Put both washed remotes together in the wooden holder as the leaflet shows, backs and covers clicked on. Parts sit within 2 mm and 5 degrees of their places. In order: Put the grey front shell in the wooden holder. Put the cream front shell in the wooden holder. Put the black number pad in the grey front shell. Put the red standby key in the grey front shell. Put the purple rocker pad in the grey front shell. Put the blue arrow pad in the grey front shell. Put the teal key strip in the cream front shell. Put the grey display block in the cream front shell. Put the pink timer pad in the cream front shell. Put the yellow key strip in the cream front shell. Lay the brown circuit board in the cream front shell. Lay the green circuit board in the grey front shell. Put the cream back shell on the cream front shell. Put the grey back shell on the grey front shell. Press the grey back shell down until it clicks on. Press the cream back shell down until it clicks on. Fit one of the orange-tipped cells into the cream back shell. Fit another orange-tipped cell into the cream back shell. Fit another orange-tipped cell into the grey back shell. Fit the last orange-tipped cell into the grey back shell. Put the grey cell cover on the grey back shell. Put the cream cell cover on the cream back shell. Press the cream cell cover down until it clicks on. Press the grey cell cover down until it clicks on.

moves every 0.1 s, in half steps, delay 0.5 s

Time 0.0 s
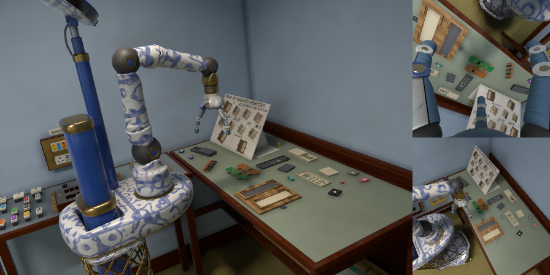C520 R495615597500600499446501584142t500418647i571541647m429541647e425533559

hold
R500494500
R500480500e500482500
R500464500e500464500
R500452500e500454500
R500450500e498456499
R500454500e500458500
R500466500e502458501
R500484500e504472502
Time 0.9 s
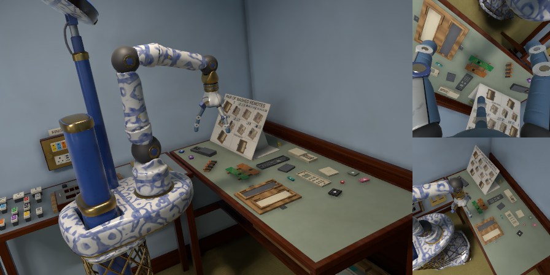C520 R495610597500600499446501584142t500418647i571541647m429541647e425529558

hold
hold
hold
hold
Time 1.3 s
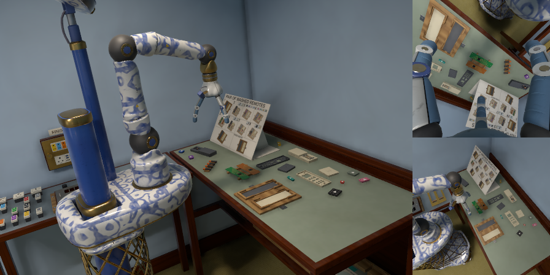C520 R495601597500600499446501584142t500418647i571541647m429541647e425520558

R506506507t500502500i498499500m502499500
R510518517t500508500i493496500m507496500
R516542528500502500500t500512500i490494500m510494500
R521564539500504500500t500511500i491495500m509495500
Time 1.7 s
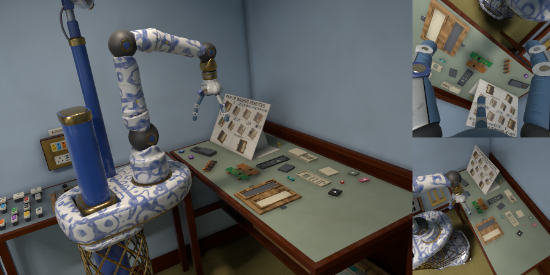C520 R495601597500600499446501584142t500418647i571541647m429541647e425519558

R526588548t500508500i491495500m509495500
R530602554501504498500t500506500i491495500m509495500
R532610559501504498500t500505500i491495500m509495500
R532608559501504498500t500505500i491495500m509495500
R530594554503504499500t500507500i491495500m509495500
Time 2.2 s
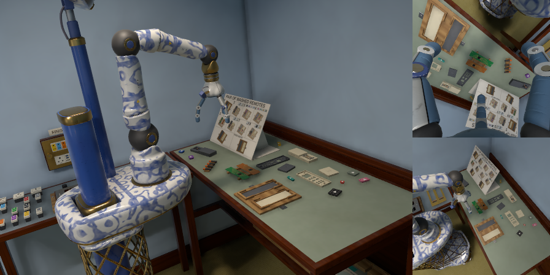C520 R498607601500600499447501585128t500428647i562536647m438536647e431519564

R526574548t500508500i491494500m509494500
R521546539501502498500t500508500i497498500m503498500
R514522528501502498500t500508500i496498500m504498500
R507508514t500508500i497499500m503499500
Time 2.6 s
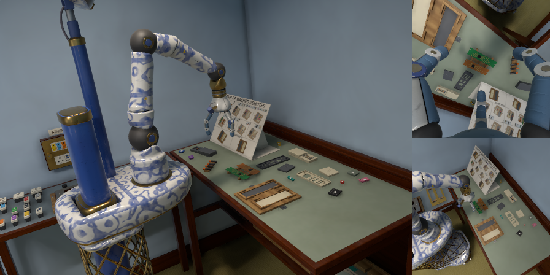C520 R504629613500600499449501586106t500436647i552530647m448530647e446523580

Rt500501500i493496499m507496499
Rt500517497i474485493m526485493
Rt500502500i498499500m502499500
Ri506503501m494504501
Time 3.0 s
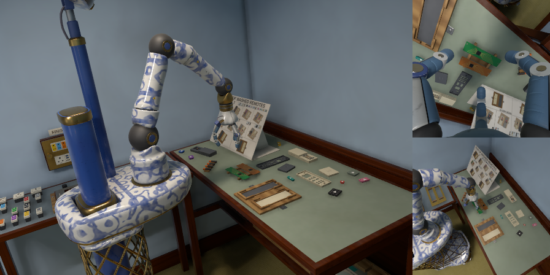C520 R509643622500600499450501587087t500446647i544525647m456525647e455528590

Rt500494501 B505498500
B513495500
Ri503502500m497501500 B523491500
B531488500
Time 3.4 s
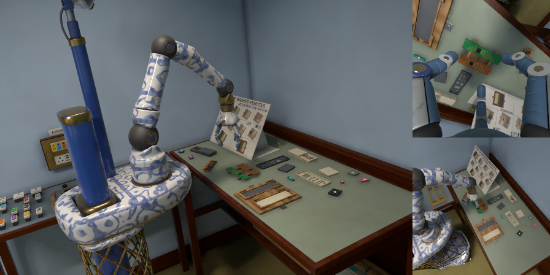C520 R509643623500600500451500587057t500457646i529517644m471517644e455528590

B537486500
B539485500
B539485500
B537486500
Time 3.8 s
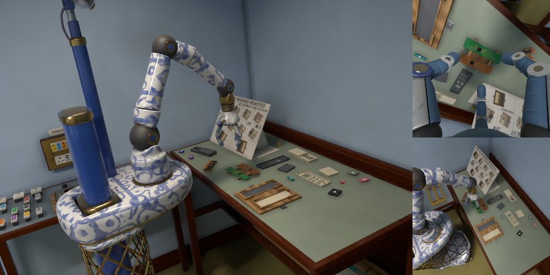C520 R513643624500600500451500587076t500453647i540523647m460523647e460528591

B533488500
B525490500
B516493500
B507497500
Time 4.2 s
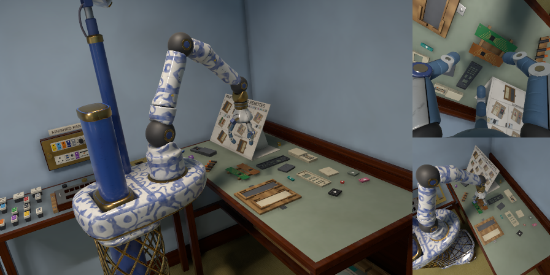C520 R529643628500600500451500587078t500453647i541523647m459523647e477528595

hold
hold
hold
hold
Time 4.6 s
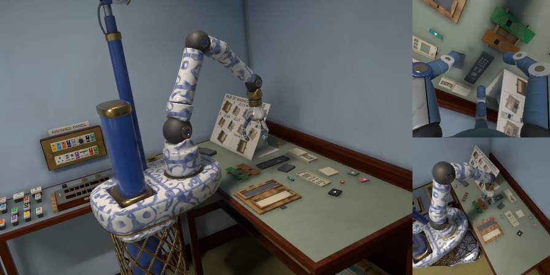C520 R543644631500600500451500587078t500453647i541524647m459523647e489528597

hold
hold
R505506509
R512518522
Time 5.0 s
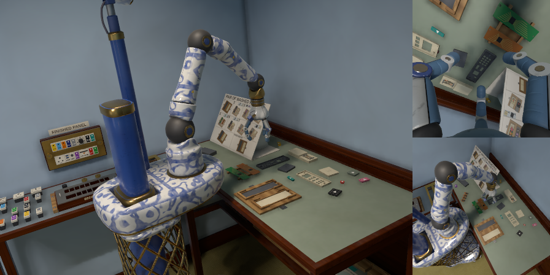C520 R543643631500600500451500587078t500453647i541524647m459523647e489528597

R522540540500502500500
R531560556500504500500
R538582570500504500500
R542594576501504498500
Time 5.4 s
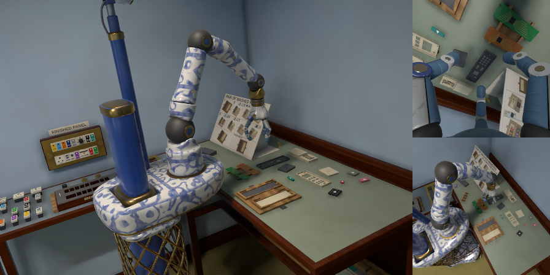C520 R544644631500600500451500587078t500453647i541524647m459523647e490529598

R540588571
R534574564503502499500
R524552547503502499500
R516532528
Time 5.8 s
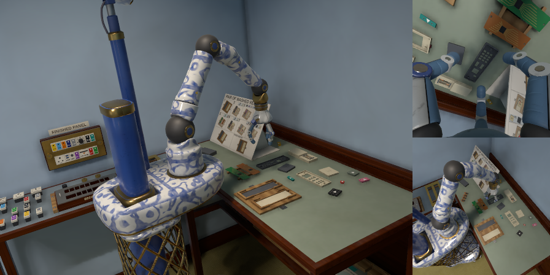C520 R550656642499600499452501588078t500453647i541524647m459523647e499538609

R507512514
R502502505
hold
hold
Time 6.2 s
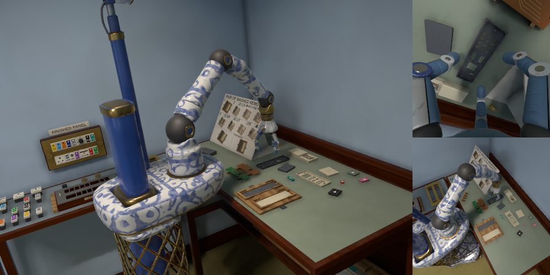C520 R557672655499600499454500589078t500453647i541524647m459523647e508554619

R501512498
R503526499
R504542502500502500500
R503548503
R500542500
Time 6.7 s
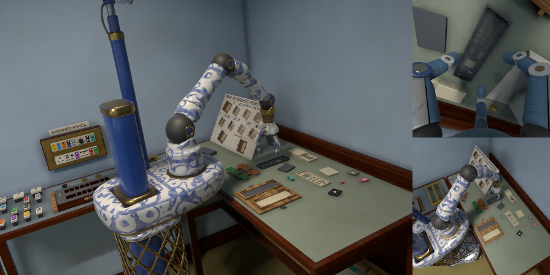C520 R558674657500600500454500589078t500453647i541524647m459523647e508555621

R500530500
R500514500
hold
hold
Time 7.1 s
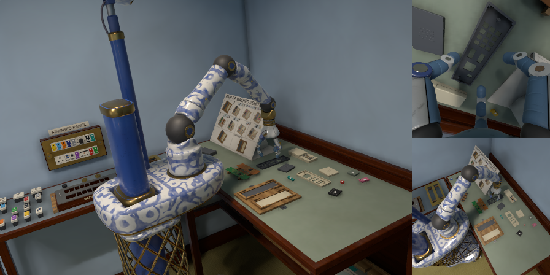C520 R558680657500600500455500589078t500453647i541524647m459523647e511561623

Rt500503500i498498500m503499500
Rt500509500i493496500m507496500
Rt500512500i490494500m510494500
Rt500509500i489494500m510494500
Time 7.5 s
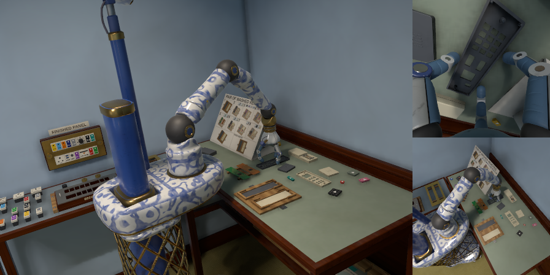C520 R558686657500600500455500589078t500453647i541524647m459523647e512563623

Rt500498500i490493500m510493500
Rt500497499i500499500m511493500
Rt500506499i498497499m503497499
Rt500512498i495496497m504497497
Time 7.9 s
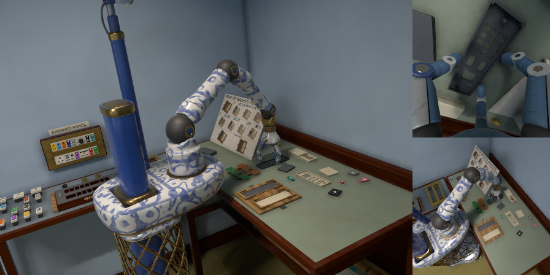C520 R558685657500600500455500589067t500458647i536521647m464521647e512563623

Rt500514498i491494497m505496497
hold
hold
hold
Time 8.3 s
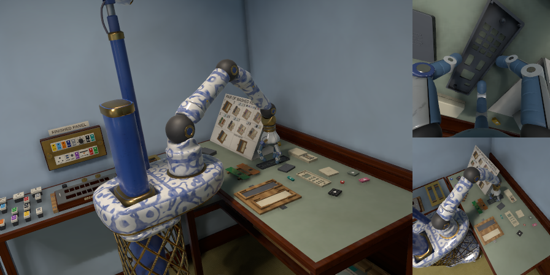C520 R558685657500600500455500589057t500457647i531518647m473517647e512563623

R500500500
hold
R500498500
hold
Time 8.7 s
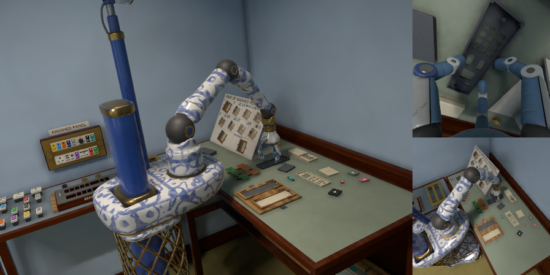C520 R558685657500600500455500589049t500463647i524518645m476518645e512563623

R500496500
R500490500
R498482499
R498480499
R500482500e488490502
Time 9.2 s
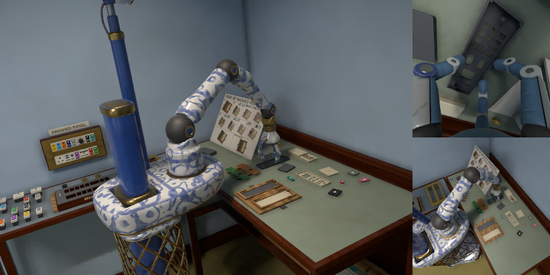C520 R558685657500600500455500589049t500462647i524518645m476518645e512563623

hold
R500496500
hold
hold
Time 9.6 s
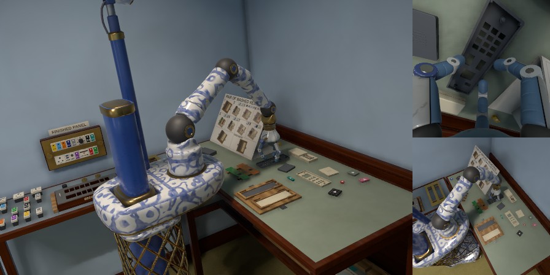C520 R558682657500600500455500589049t500462647i524518645m476518645e511561622

R499488497
R495474491
R488458471
R480450448
R468462417
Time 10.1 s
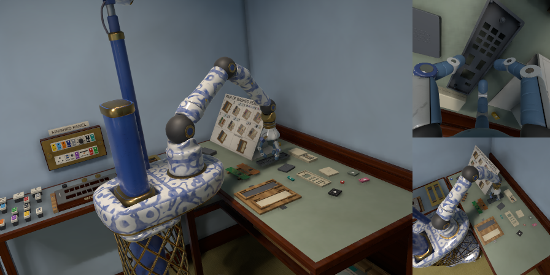C520 R558680657500600500455500589049t500462647i524518645m476518645e510560623

R459482392
R455494379
R453498379
R453500379
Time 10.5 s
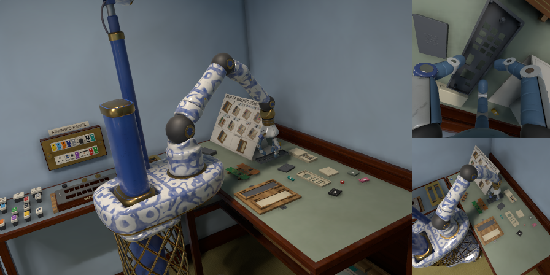C520 R556673652500600500455500589049t500462647i524518645m476518645e507552618

R452500378
R453502380
R454504383
R461510397
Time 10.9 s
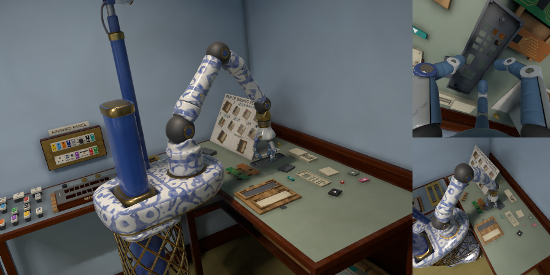C520 R547670628501600501455500589049t500462647i524518645m476518645e504540605

R468516417
R478520443
R487518469
R495510487
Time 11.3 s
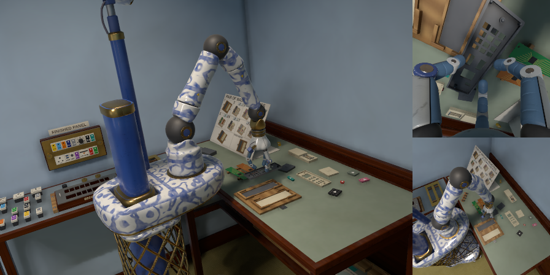C520 R537671603501600501455499589049t500462647i524518645m476518645e503534591

hold
hold
hold
R501502498
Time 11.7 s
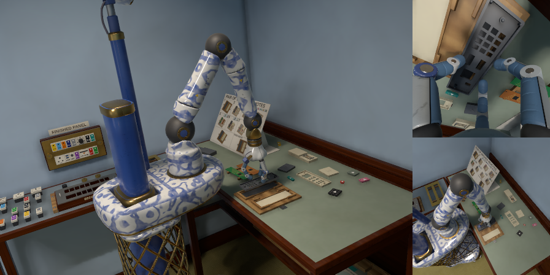C520 R532674590500600501455499589049t500462647i524518645m476518645e506534584

R503508499
R502510501498502499500
R502510501
R502510501
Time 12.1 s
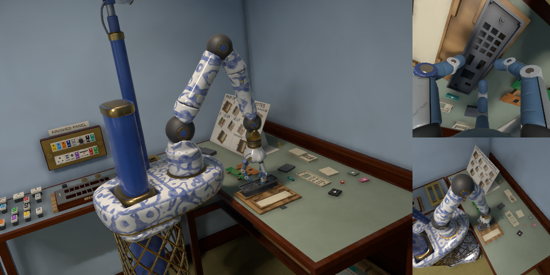C520 R532675589500600500455500589049t500462647i524518645m476518645e506534584

R502512501
R502512501
R500508500
R500506500
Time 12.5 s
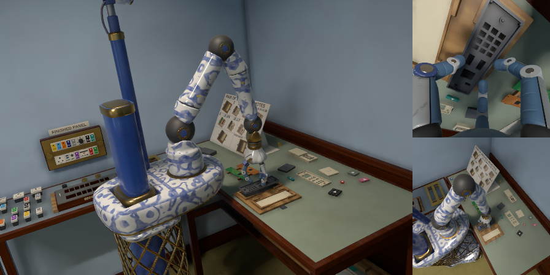C520 R532677589500600499456501590049t500462647i524518645m476518645e508535585

hold
R502502501
R502502501
hold
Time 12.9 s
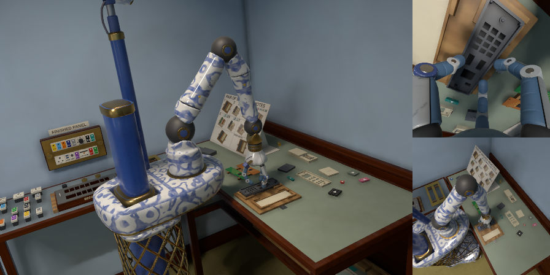C520 R532679589500600499456501590049t500462647i524518645m476518645e510537586

R500504500
R500506500i498495499
R500506500t500507498i500496499m500496499
Rt500502499i505499500m495499500
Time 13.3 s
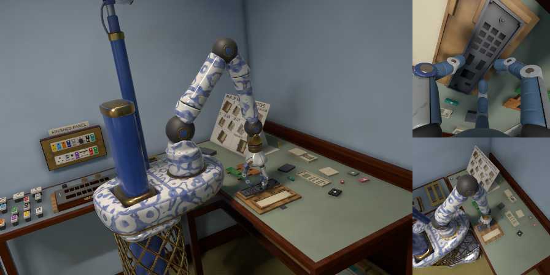C520 R532680589500600500456501590049t500463647i524518645m476518645e511538586

R500500500t500498500i509502501m490502501
Rt500497500i510502501m490502501
Ri509502501m491502501
Ri504501501m496501501
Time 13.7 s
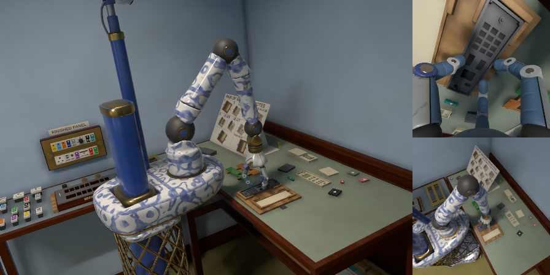C520 R532680589501600499456501590049t500463647i524518645m476518645e512538586

Rt500498500
hold
R500492500
R500480500t500499501
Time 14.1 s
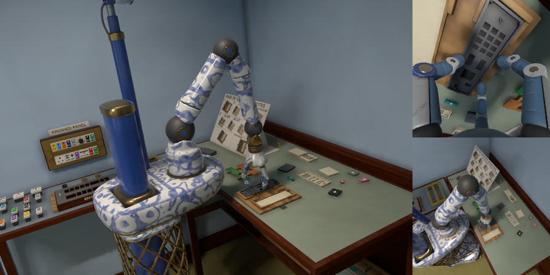C520 R532680589500600499456501590062t500461646i533520646m467520646e512538586

R500472500t500500501
R500470500t500501500
R500476500
hold
hold
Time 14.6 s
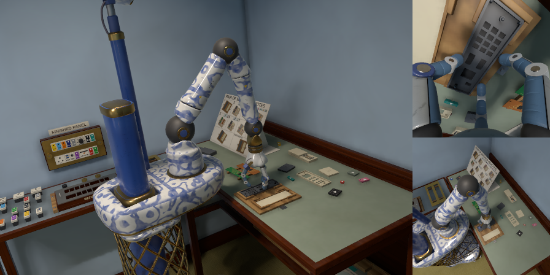C520 R532679589500600499456501590065t500459646i535520647m465521647e510537586

hold
R502488501500504500500
R507480503500510500500t500497500i502501500m498501500
R524484506500522500500t500492500i507504500m493504500
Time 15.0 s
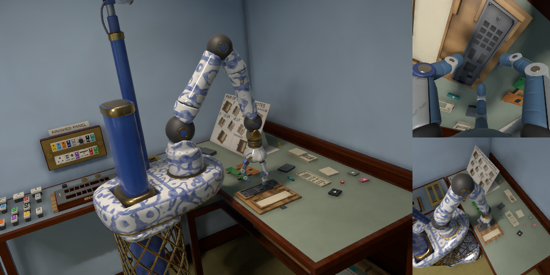C520 R532674589501600499456501590065t500460647i535520647m465521647e506533585

R548492509500536500500t500491500i508504500m492504500
R574498516500552500500
R594498520500564500500i503502500
R607498523501572498500
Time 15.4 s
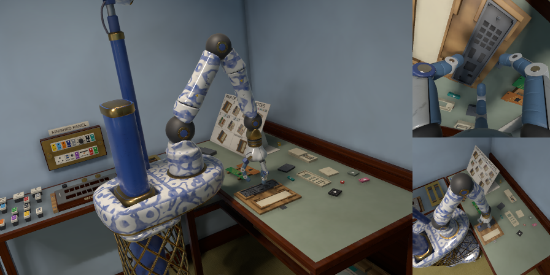C520 R533672589500600499458501591065t500460647i535520647m465521647e504532585

R615500526501576498500
R615500525503576499500
R615500525503576499500e542558544
R614500524501576498500e542564546
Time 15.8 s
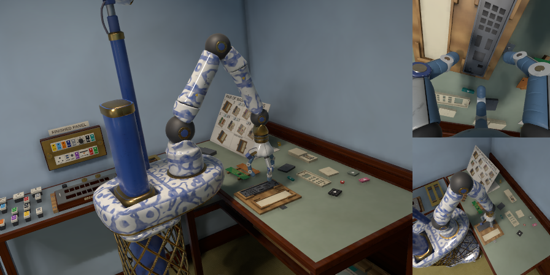C520 R544671592500600499487501599082t500451647i542524647m458524647e508536589

R610500527501574498500
R597506521501564498500
R580510516501552498500
R554512512501536498500
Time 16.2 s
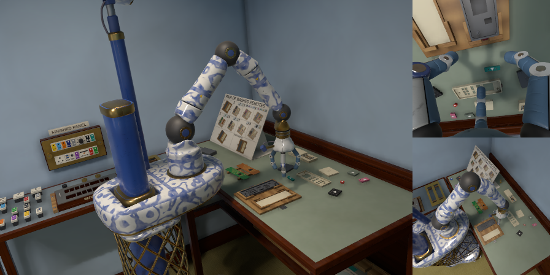C520 R568671597499600500541500591083t500451647i543525647m457524647e517547598

R533510505501522498500
R514506502501512498500
hold
hold
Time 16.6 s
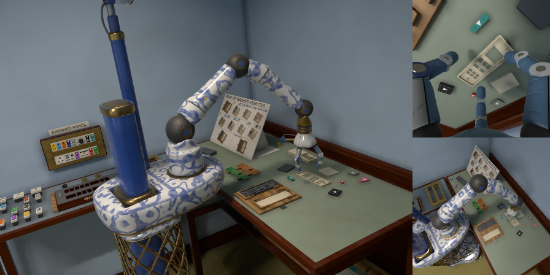C520 R590672602499600500580501561083t500451647i543525647m457524647e525561604

hold
R499512497
R500526496499498497500
R500540494
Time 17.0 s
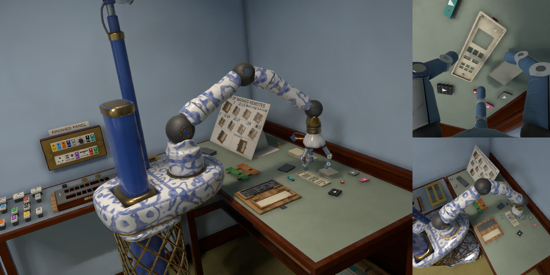C520 R596674603499600500588501548083t500451647i543525647m457524647e528565604

R499548493
R500542496
R501530498
R500514500
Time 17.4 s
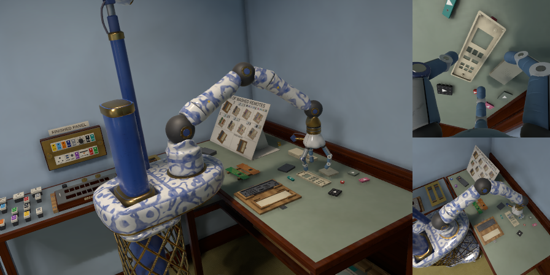C520 R596675603500600500588500548083t500451647i543525647m457524647e528566604

hold
hold
Rt500503500i498499500m502499500
Rt500509500i493496500m507496500
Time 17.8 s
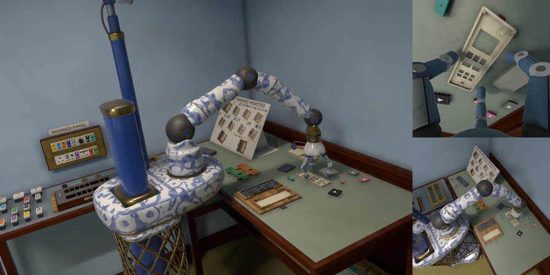C520 R596684602500600500587500549083t500451647i543525647m457524647e531571604

Rt500512500i490494500m510494500
Rt500512500i490494500m511494500
Rt500498500i489493500m511494500
Ri489493500m499500500
Rt500504500i498498499m502498499
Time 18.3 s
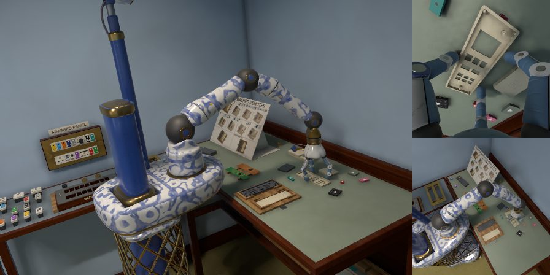C520 R596685602501600500587500549081t500452647i542524647m458524647e531571604

Rt500511498i496497497m506496497
Rt500514498i495496497m511493497
hold
hold
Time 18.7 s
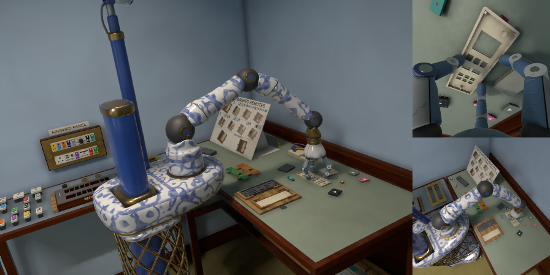C520 R596685602501600500587500549060t500459647i531519647m469519647e531571604

hold
R500500500
hold
R500498500
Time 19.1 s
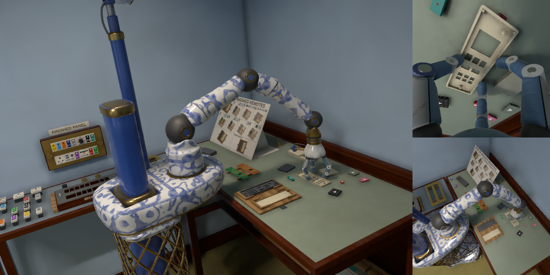C520 R596685602500600500587500548055t500460647i527519646m473520646e531571604

hold
R500494500
R500488500
R500484500
R499482502
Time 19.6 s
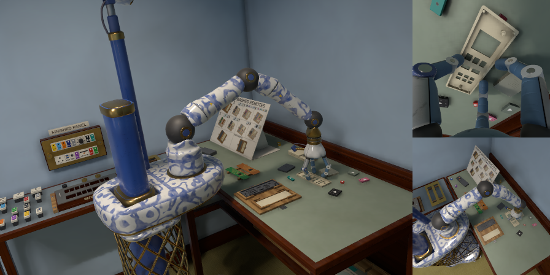C520 R596685602500600500587500549053t500460647i526519646m475519646e531571604

R499482502
R498488499
hold
hold
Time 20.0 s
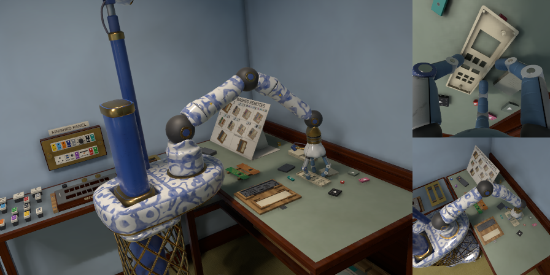C520 R596683602501600500587500548053t500460647i526519646m475519646e530570604

hold
R498486499500504500500
R493472495500510500500
R477458482500524500500
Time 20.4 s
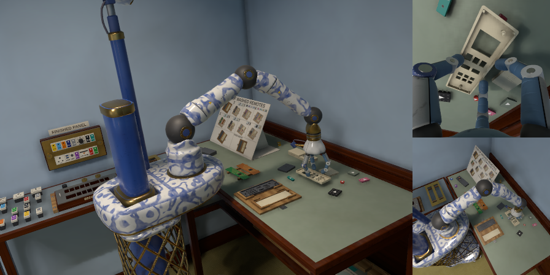C520 R596680602501600500587499548053t500460647i526519646m475519646e529568604

R459454468502540501500
R438464450502560501500e462444502
R420482436501572503500e460450503
R414494431499578502500
